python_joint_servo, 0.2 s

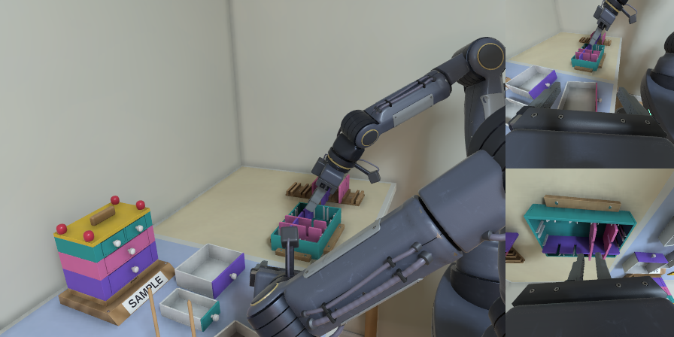R joints -7 10 16 113 -44 43 42, 467 -136 100, 49 4 -87, -8 100 0, 21. L joints 17 15 -8 109 53 76 47, 419 176 118, 18 -92 -35, -98 -17 -8, 110. Torso joints 351. Base. Camera 256 736 530, 36 -87 -34, -93 -37 -6
right.servo_j([-0.128, 0.179, 0.282, 1.975, -0.770, 0.747, 0.738])
right.gripper.move(0.021)
left.servo_j([0.288, 0.260, -0.134, 1.907, 0.919, 1.332, 0.819])
left.gripper.move(0.110)
torso.move(0.351)
base.move(0.000, 0.000, 0.000)

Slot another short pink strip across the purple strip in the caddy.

right.servo_j([-0.004, 0.140, 0.317, 1.953, -0.533, 0.775, 0.280])
left.servo_j([0.288, 0.261, -0.134, 1.906, 0.919, 1.331, 0.819])
